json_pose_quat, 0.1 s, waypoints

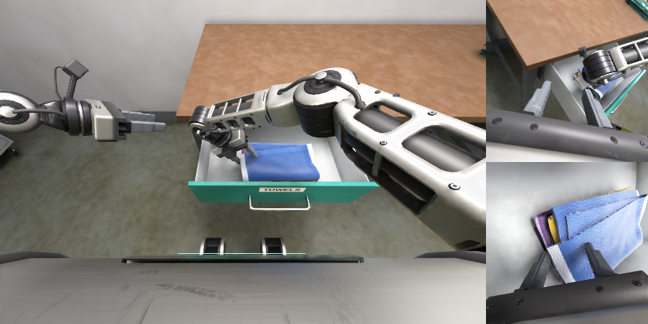R 427 -11 700, 0 -56 -83, 0 -83 56, 59. L 410 223 884, 49 -66 -57, -69 -69 20, 53. Base. Head 0 58. Camera 109 0 1177, 53 0 -85, 0 -100 0
{"right": {"position": [0.427, -0.011, 0.700], "rotation": [0.291, 0.957, 0.002, 0.000], "gripper": 0.059}, "left": {"position": [0.410, 0.223, 0.884], "rotation": [0.257, 0.836, -0.297, 0.384], "gripper": 0.053}, "base": [0.000, 0.000, 0.000], "head": [-0.001, 1.011]}

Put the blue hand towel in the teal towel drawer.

{"right": {"position": [0.421, -0.019, 0.698], "rotation": [0.299, 0.954, 0.000, -0.001], "gripper": 0.054}, "left": {"position": [0.409, 0.223, 0.885], "rotation": [0.252, 0.839, -0.300, 0.378]}, "head": [-0.002, 1.010]}
